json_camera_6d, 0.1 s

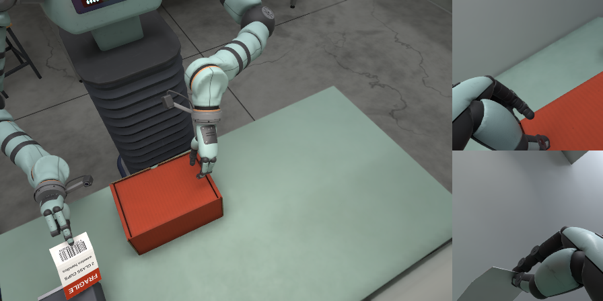R -324 186 655, 42 89 -15, 17 -23 -96, 0, tips 14 35 104, 19 42 105, 5 37 54. L -69 41 736, -34 64 69, -44 -76 48, 15, tips 13 -20 105, 13 -58 105, 6 -37 62. Base. Camera 800, -2 -58 -82
{"right": {"position": [-0.324, 0.186, 0.655], "rotation": [0.891, -0.380, 0.248, 0.166, -0.234, -0.958], "gripper": 0.000, "thumb": [0.014, 0.035, 0.104], "index": [0.019, 0.042, 0.105], "middle": [0.005, 0.037, 0.054]}, "left": {"position": [-0.069, 0.041, 0.736], "rotation": [-0.829, 0.143, -0.540, -0.443, -0.758, 0.479], "gripper": 0.015, "thumb": [0.013, -0.020, 0.105], "index": [0.013, -0.058, 0.105], "middle": [0.006, -0.037, 0.062]}, "base": [0.000, 0.000, 0.000]}

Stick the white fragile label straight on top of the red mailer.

{"right": {"position": [-0.295, 0.151, 0.660], "rotation": [0.893, -0.377, 0.244, 0.143, -0.276, -0.950], "gripper": 0.000, "thumb": [0.015, 0.043, 0.101], "index": [0.016, 0.032, 0.101], "middle": [0.005, 0.037, 0.053]}, "left": {"position": [-0.068, 0.040, 0.736], "rotation": [-0.829, 0.143, -0.541, -0.443, -0.758, 0.479], "gripper": 0.014, "thumb": [0.012, -0.021, 0.104], "index": [0.013, -0.058, 0.105], "middle": [0.006, -0.037, 0.062]}, "base": [0.000, 0.000, 0.000]}
